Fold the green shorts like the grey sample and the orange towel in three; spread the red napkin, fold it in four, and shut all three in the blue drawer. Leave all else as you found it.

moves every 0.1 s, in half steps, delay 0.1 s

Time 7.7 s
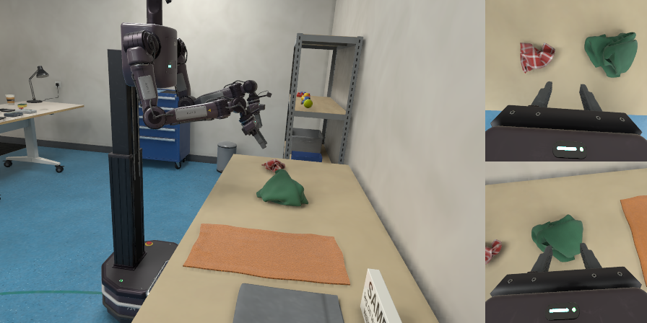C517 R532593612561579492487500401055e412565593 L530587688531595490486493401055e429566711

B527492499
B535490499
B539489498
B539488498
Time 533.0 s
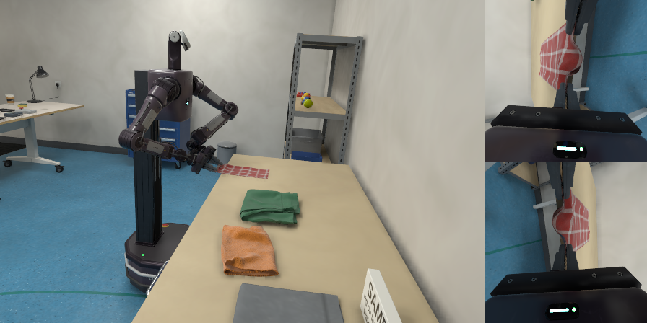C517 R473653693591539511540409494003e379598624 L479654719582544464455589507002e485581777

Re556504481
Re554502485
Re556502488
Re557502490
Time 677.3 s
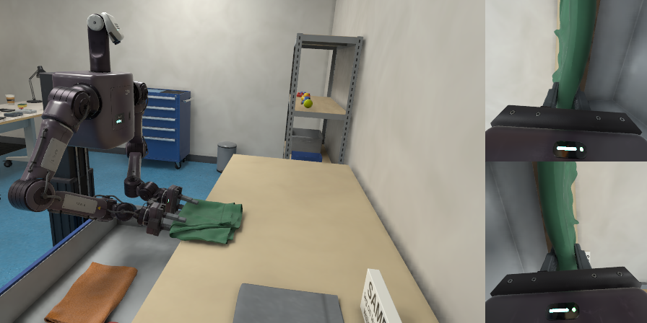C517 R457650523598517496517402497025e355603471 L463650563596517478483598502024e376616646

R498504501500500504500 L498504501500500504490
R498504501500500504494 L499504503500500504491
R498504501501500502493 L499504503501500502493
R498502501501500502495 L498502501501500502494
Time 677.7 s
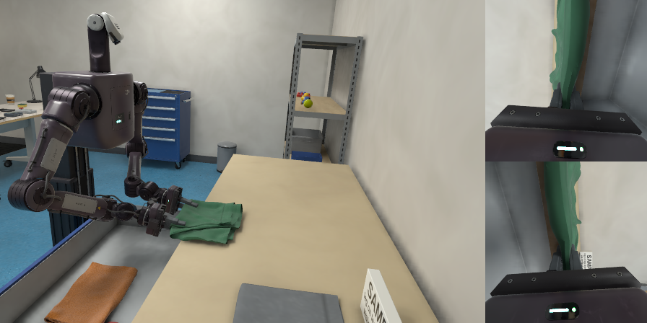C517 R457652523598520496520402497011e355603471 L463652563595520478480598503011e375616646

R498502501501500502495 L498500501499500503495
R498500501500500500495 L498500501498500501495
hold
hold
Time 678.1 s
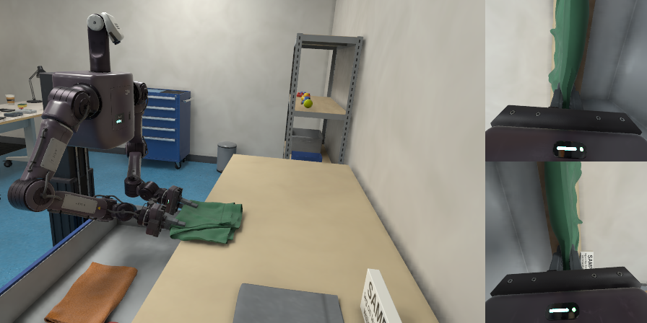C517 R457652523598520496520402496010e355603471 L462652563595521478479598502010e375616646

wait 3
R497484502500500507500 L497484502501500506500
R497470502501500513500 L497470502504500511500
R497466502502500515500 L497468502504500514500
R496468500501500513500e506480475 L496468500503500512500
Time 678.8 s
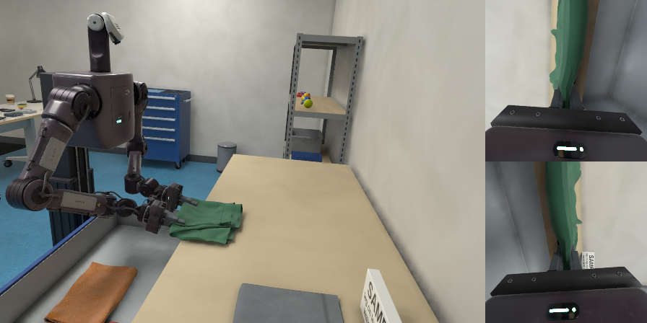C517 R456649523597525496525403496010e354601469 L462649563594526478475597504010e375615647

R494468501501500513500 L496468500503500512500
R494468501502500515500 L494468501501500513500
R494470501502500515500 L494470501501500513500e504502500
R494470501501500513500 L494470501502500515500
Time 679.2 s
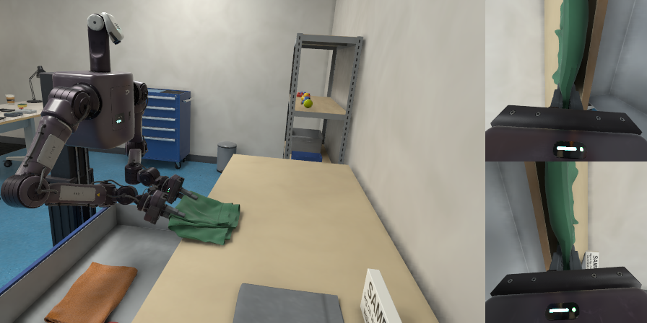C517 R456642523593536496536407495010e355597464 L462642563591536478464593506010e374615648

R494470501503500512500 L494470501502500515500
R494472501503500512500 L492474502503500512500
R494482501501500509500 L494484501501500506500
hold
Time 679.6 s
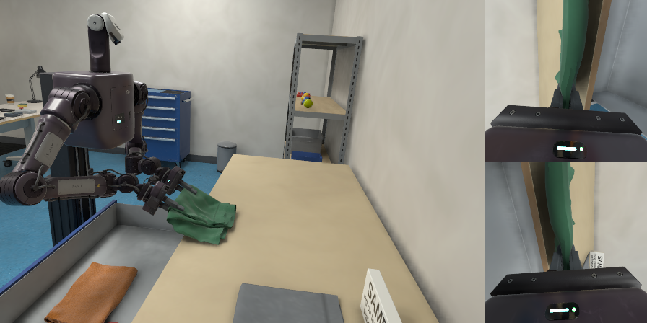C517 R454636523589546497546411494010e355594461 L460636563586546479454589508010e374616647

hold
hold
hold
R499494503 L498494501
R499484503e502484499 L498482501e502484499
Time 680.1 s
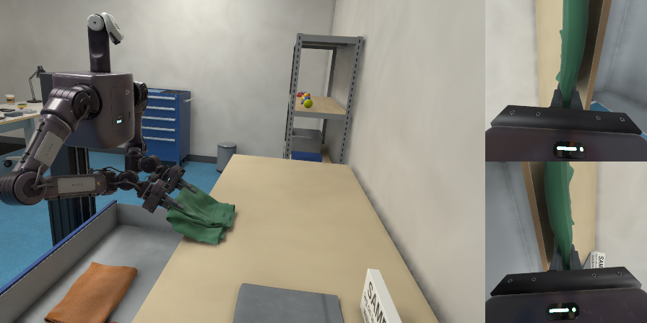C517 R454635523588547497547412494010e355594460 L460636563586547479454588508010e374616646

R498468501e502466499 L498468504e502468499
R497458502e502458499 L498458504e500460500
R497448502e499458498 L497450502e501460497
R498448501e499458498 L498448501e500460496
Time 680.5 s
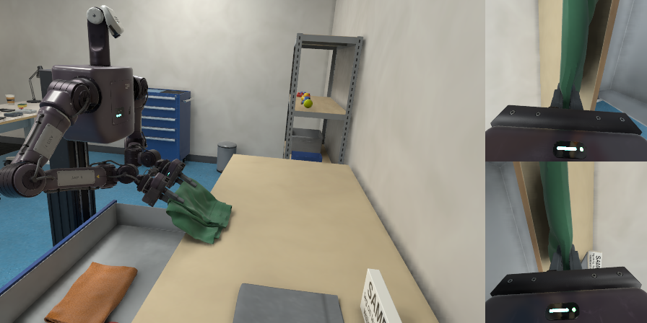C517 R454628523588547497547412494010e356588460 L460628563586547479454588508010e374610646

R498456501e500460500 L498456501e501460497
R498462501e500460500 L498462501e502460499
R498458501e500460500 L499458503500500500500e502460499
R498458504e500460500 L499458503e500460500
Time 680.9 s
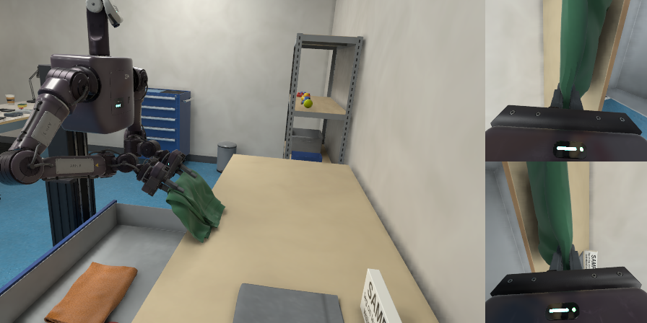C517 R454618523588547497547412494010e356579460 L460618563586547479454588508010e374601646

R498460504e500460500 L497460502e500460500
R498458501e502460499 L497458502e500460500
R498458501e502460499 L499458503e502460499
R498466501e500460500 L499466503e501460502
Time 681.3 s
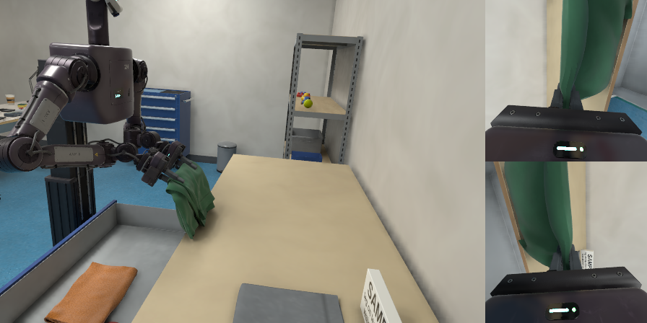C517 R454609523588547497547412494010e356570460 L460609563586547479454588508010e374592646

R497480502e499470503 L498480501e502466503
hold
R499498503
hold
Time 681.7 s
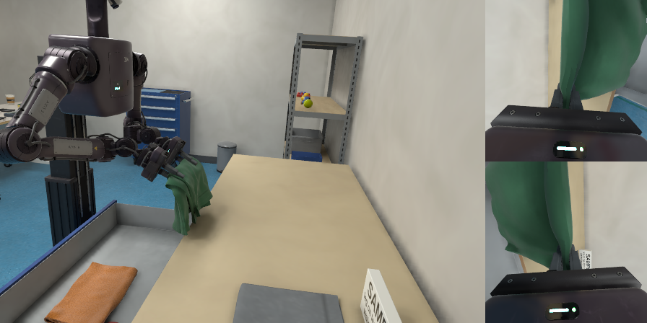C517 R454606523588547497547412494010e356564460 L460606563586547479453588508010e374585646

hold
hold
hold
hold
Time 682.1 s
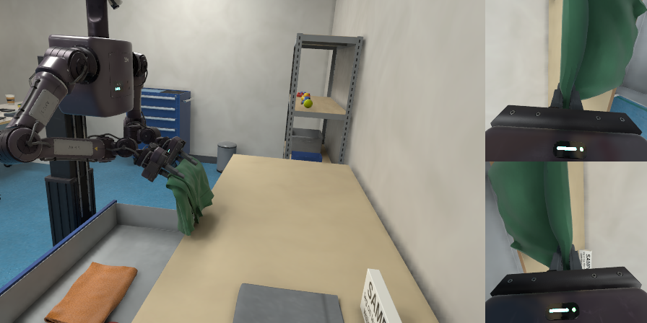C517 R454606523588547497547412494010e356564460 L460606563586547479454588508010e374586646

R476498503501500506500 L477498504500500507500
R456500505503500512500 L457500506501500513500
R452500505502500515500 L455500506503500517500
R461502504502500515500 L461502504503498517500
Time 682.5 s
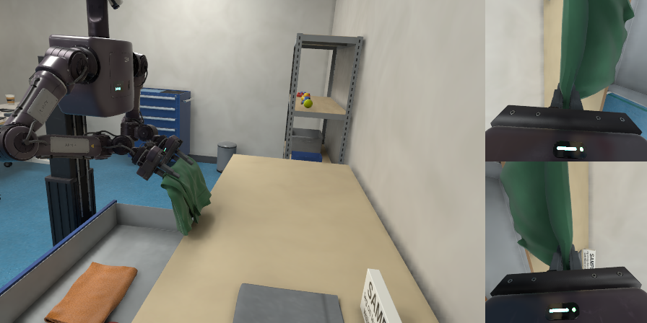C517 R449606523585553498553415493010e354562459 L455606564582553479448585508010e372585646

R473508502503502512500 L472510503501498513500
R482516501502502511500 L482518501501500509500
R485526502501500509500 L488526503501500509500
R487534501501500509500 L486534504501500509500
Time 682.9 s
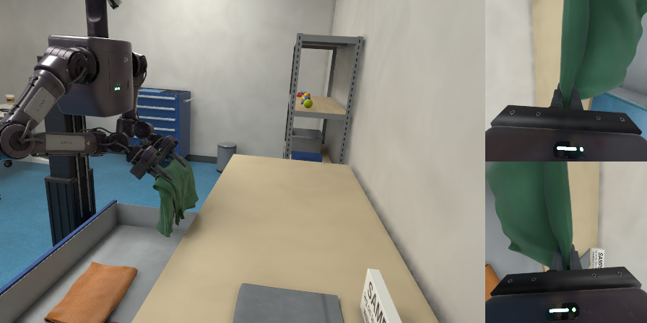C517 R443609523579561498560421491010e352561458 L449609564577561481440579509010e368585644

R488538500502500508500 L487538501501500509500
R491538501502500508500 L491538501501500509500
R494536501501498509500 L495536503501500506500
R498534504500498507500 L497534502501500506500
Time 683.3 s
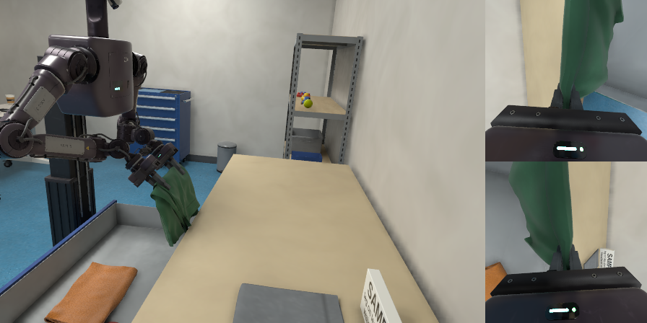C517 R441618523575566499565425490010e352560458 L447618564573566481434575509010e367585644

R499534503501500506500 L499534503501500506500
R499532503501500506500 L501534502501500506500
R501532502501500506500 L501534502500500507500
R503534501501500506500 L501534502500500507500
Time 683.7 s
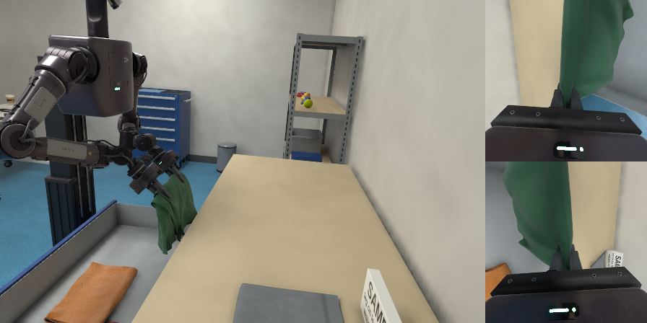C517 R441626523572570499569429490010e353561458 L448626564569570482431571510010e368585645

R505534501501500506500 L505534501500500504500
R505532501500500504500 L505532501500500504500
R503518501499500503500 L503520501
hold
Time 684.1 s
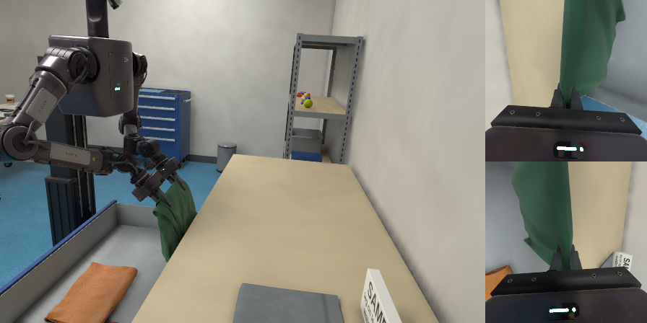C517 R443634523569572500572431489010e354563460 L449633564566573483428568510010e369585645

R497498502
hold
hold
hold
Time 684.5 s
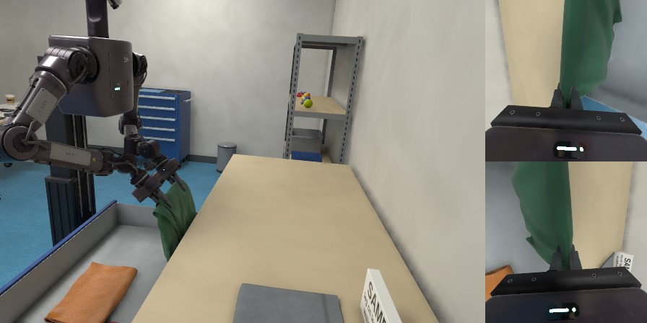C517 R443634523569573500572432489010e354563460 L449634563566573482428568510010e369585644

hold
hold
hold
hold
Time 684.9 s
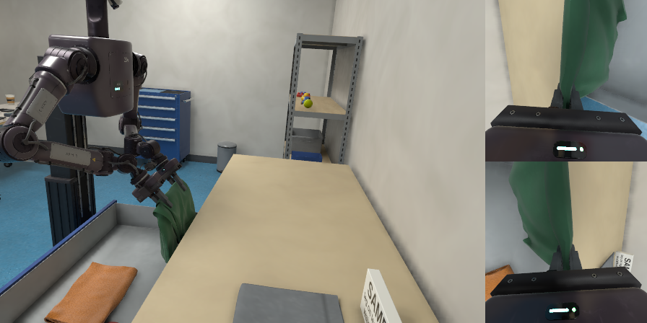C517 R443634523569573500572432489010e354563460 L449634563566573482428568510010e369585644

hold
hold
hold
hold
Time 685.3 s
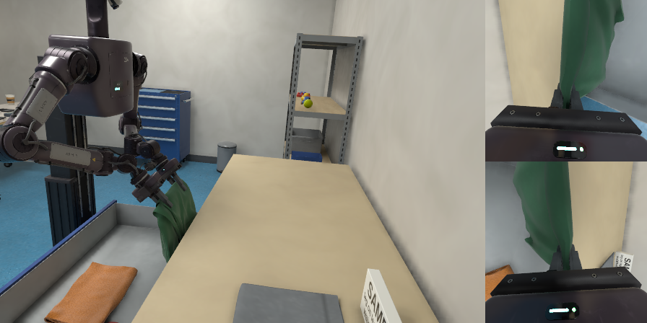C517 R443634523569573500572432489010e354563460 L449634563566573482428568510010e369585644

hold
hold
hold
hold
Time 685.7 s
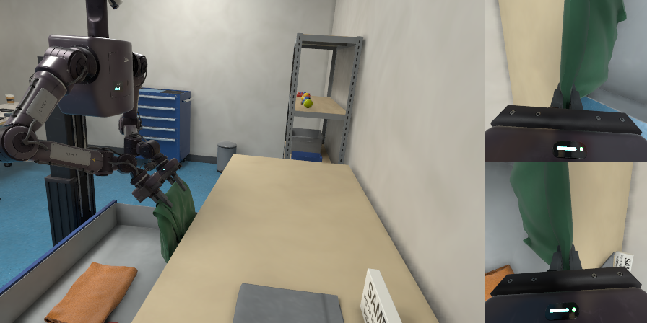C517 R443634523569573500572432489010e354563460 L449634563566573482428568510010e369585644

hold
hold
hold
hold
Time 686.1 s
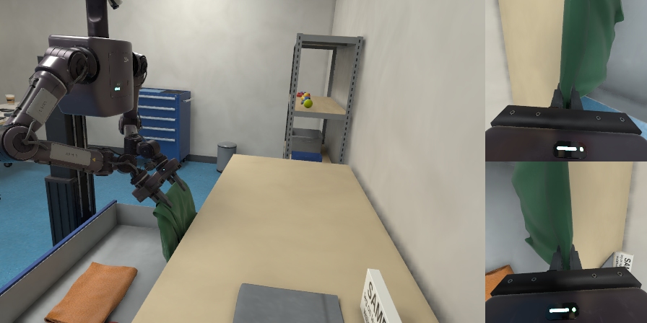C517 R443634523569573500572432489010e354563460 L449634563566573482428568510010e369585644

hold
hold
hold
hold
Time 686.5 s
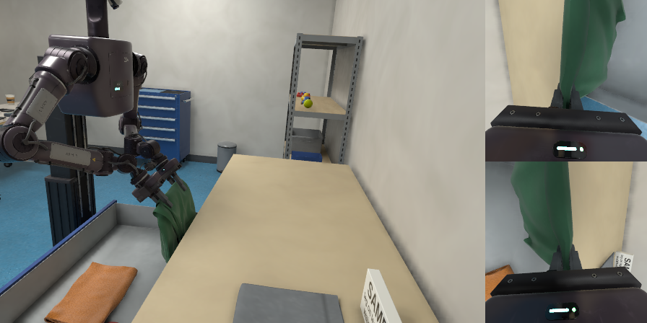C517 R443634523569573500572432489010e354563460 L449634563566573482428568510010e369585644

hold
hold
hold
hold
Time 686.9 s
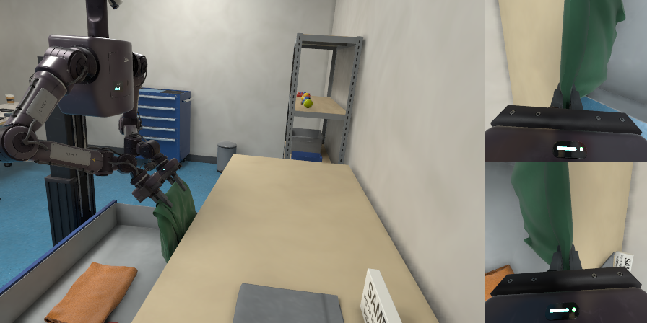C517 R443634523569573500572432489010e354563460 L449634563566573482428568510010e369585644

hold
hold
hold
hold
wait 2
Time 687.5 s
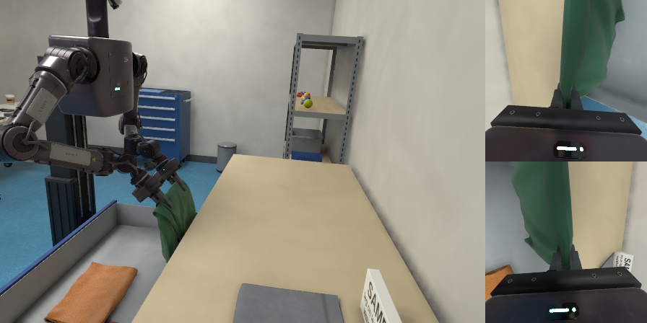C517 R443634523569573500572432489010e354563460 L449634563566573482428568510010e369585644

hold
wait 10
R512506500501500502500 L510506501499502503500
R522516498 L521516499
R519520501500500504500 L519520501501500502500
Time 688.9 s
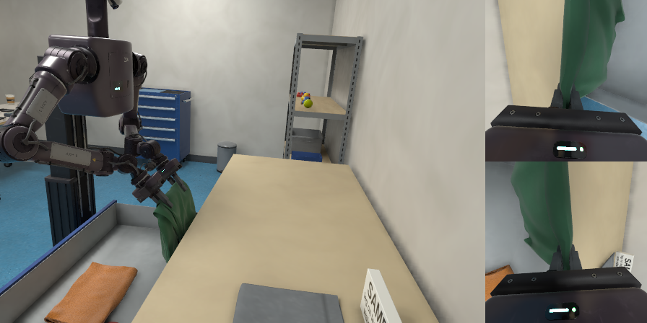C517 R444634523568573500572432489010e355563460 L450634563566573482427568511010e370585645

R510522501 L510522501502500503500
R500524500501500502500 L501524502
R492526502501500502500 L492526502499500503500
R489526504499500503500 L486526504499500503500
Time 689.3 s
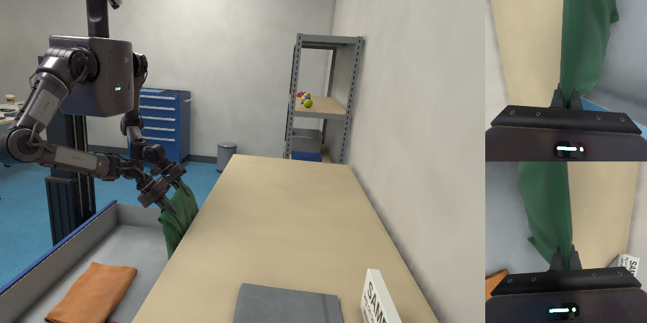C517 R447640523567575500574434489010e356565461 L453640563564575483426566512010e371586643

R484526505499500503500 L486526504
R481520504501500502500 L484522505499500503500
R481516504501500502500 L480516505
R477514504499500503500 L477514504501500502500
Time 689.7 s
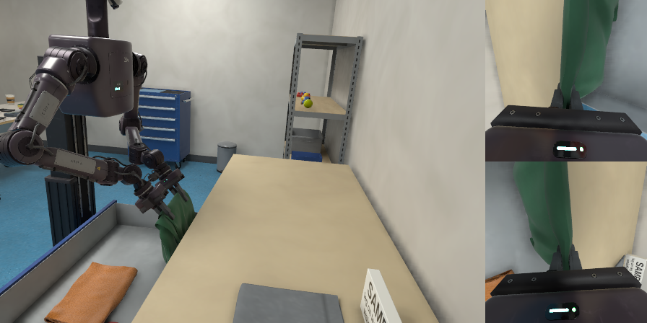C517 R444646523565576501575435489010e355566463 L450646563562576482424565511010e370586644

R474512506499500503500 L475512505501500502500
R473512505499500503500 L474512506499500503500
R473512505501500502500 L472514507499500503500
R474514506502500503500 L473514505500500504500
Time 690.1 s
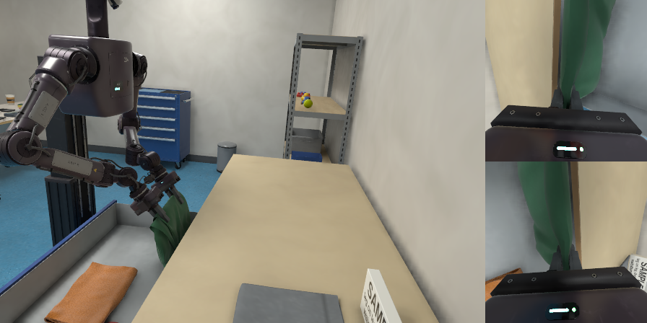C517 R439649524564577500577437489010e354567463 L445649564561577483423563511010e368585645

R473516505500500504500e499498498 L473514505
R473516505 L473516505502500503500
R473516505499500503500 L474516506
R472516507500500504500 L472516507499500503500
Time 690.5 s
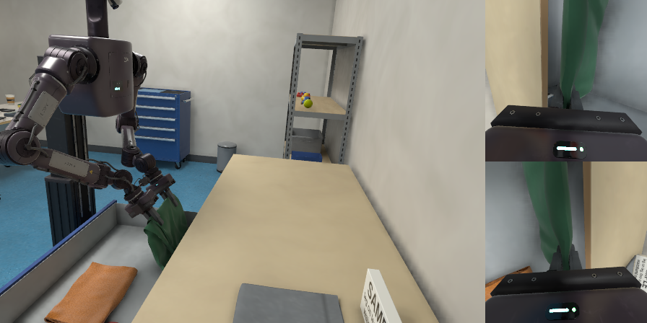C517 R434653525562578501578438488010e353566463 L439653565559579483422561512010e365584645

R474514506 L472516507499500503500
R483508503501500502500 L481510504499500503500
R494502501
hold
